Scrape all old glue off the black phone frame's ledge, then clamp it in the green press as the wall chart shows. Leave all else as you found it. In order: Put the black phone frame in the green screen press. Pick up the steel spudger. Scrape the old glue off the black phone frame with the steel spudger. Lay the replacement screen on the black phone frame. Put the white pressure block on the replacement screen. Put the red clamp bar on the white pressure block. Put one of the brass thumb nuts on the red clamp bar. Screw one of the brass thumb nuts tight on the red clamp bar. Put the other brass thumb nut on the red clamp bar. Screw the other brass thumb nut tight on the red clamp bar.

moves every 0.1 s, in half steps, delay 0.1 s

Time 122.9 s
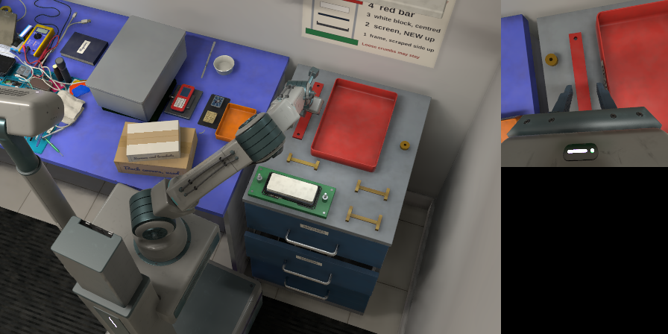C559 R525908548518589541592500461046e491809453

hold
hold
hold
R498514508e508512502
R496528514e516526506
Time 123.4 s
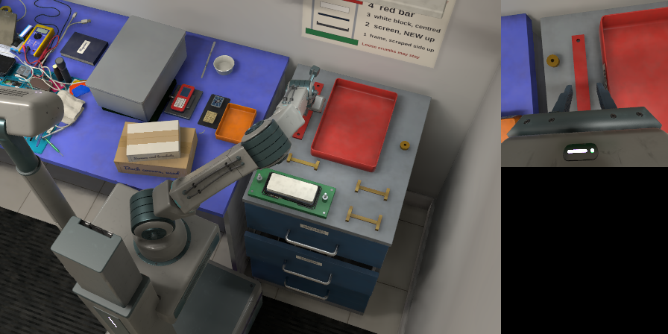C559 R526908549516589542593500464046e493811452

R496536518
R498536518500498500500
R500532516
R504526510
R502516506
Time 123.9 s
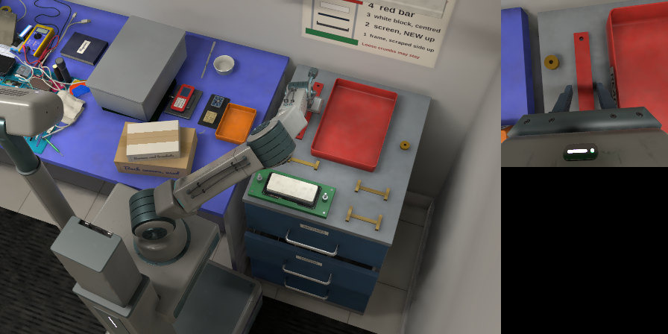C559 R525916554516589542594500465046e496818456

R502510504
hold
hold
R500502500502500500460
R500502500502500500460
